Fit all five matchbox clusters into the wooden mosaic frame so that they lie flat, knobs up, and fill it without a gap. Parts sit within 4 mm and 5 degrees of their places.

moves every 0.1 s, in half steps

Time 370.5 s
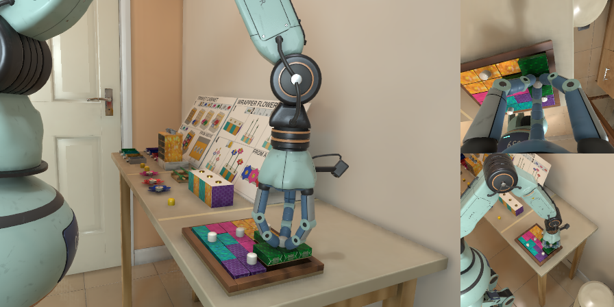C510 R521555381500600500469500405009t500489646i511506646m488507646e474419384

R500508500
R498510499
R500514500
R500518500
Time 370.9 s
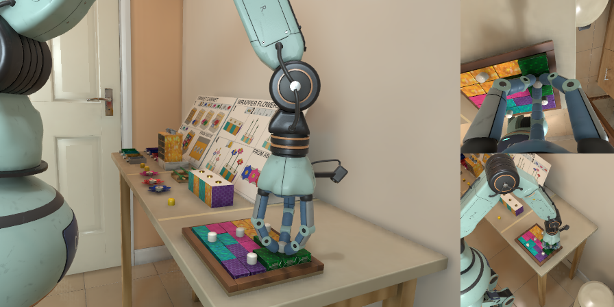C510 R521558381500600500469500405009t500489646i511506646m488507646e476421384

R500516500
R500510500
R500504500
R500502500i476488484m522488485
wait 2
Rt500509496i487493493m512493494
R500500500t500499500i500499500m501500500
Rt500498500i502501500m498501500
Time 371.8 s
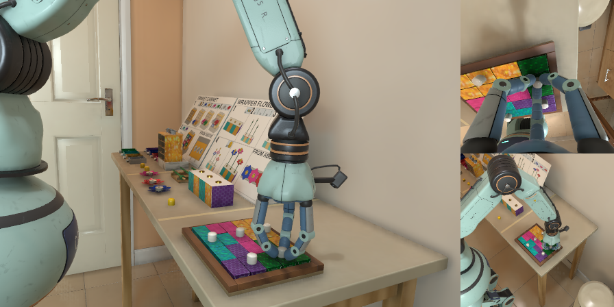C510 R521560381500600500469500405011t500488646i512506646m487507646e477422384

Rt500496500i503502500m497502500
Rt500490500i509506500m491505500
R500498500t500476500i522513499m479513499
R500484500t500479500i525515499m476515499
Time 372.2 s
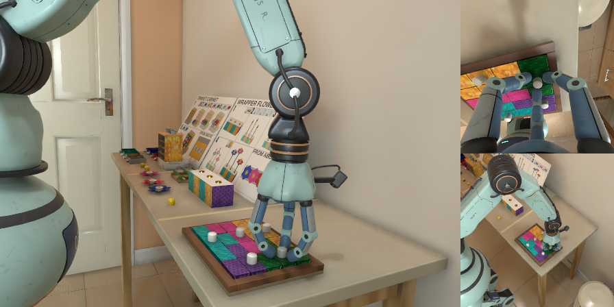C510 R521560381500600500469500405031t500476646i520512646m479512646e477422384

R500466500498500499500t500486500i516509500m485509500
R497442500498500496500i504502500m496502500
R497422500501500490500i498499501m502498501
R496408499501500480500m503498501
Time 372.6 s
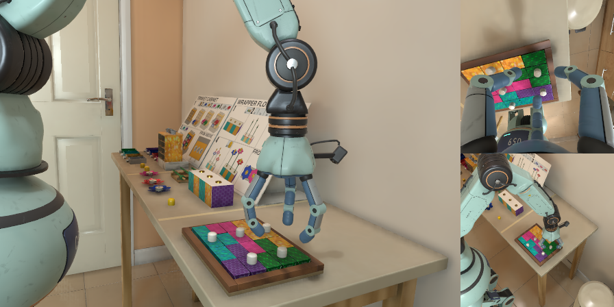C510 R521548381504600500469501405062t500462646i534520646m465520646e468414385

R493406499499500473500
R492408501499500467500
R492412501500500466500
R492422501500500469500
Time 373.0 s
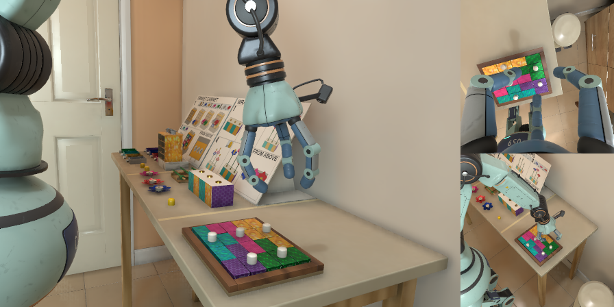C510 R520530381524597499470507405060t500462646i533519647m467519647e447401385

R494430500500500472500
R496446499500500479500
R496464499499500486500
R500482500
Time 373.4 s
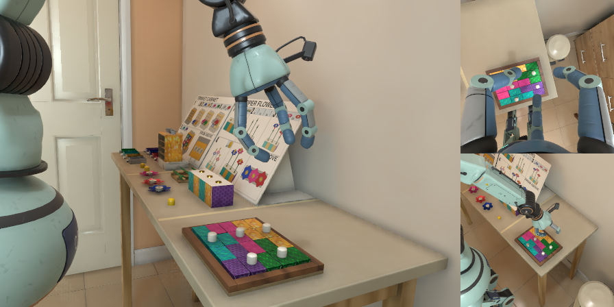C510 R519516381543590499472513405060t500462646i533519647m467519647e432396386

hold
hold
hold
hold
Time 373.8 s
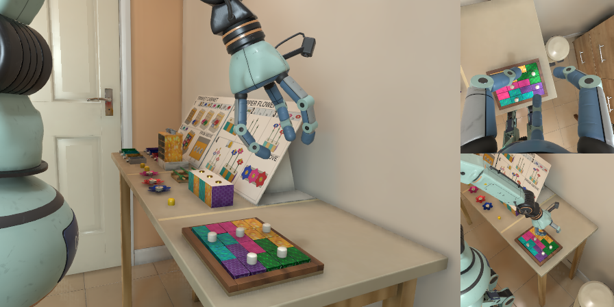C510 R520515381544590499472513405060t500462646i533519647m467519647e432396386

hold
hold
hold
hold
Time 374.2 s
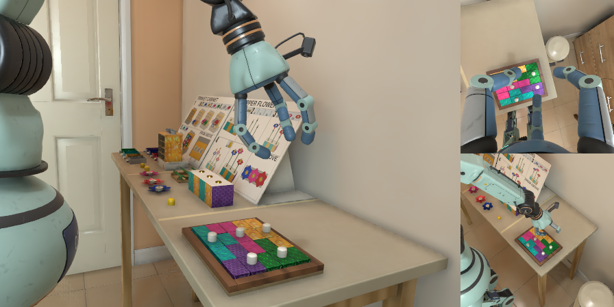C510 R519515381544590499472513405060t500462646i533519647m467519647e432396386

hold
hold
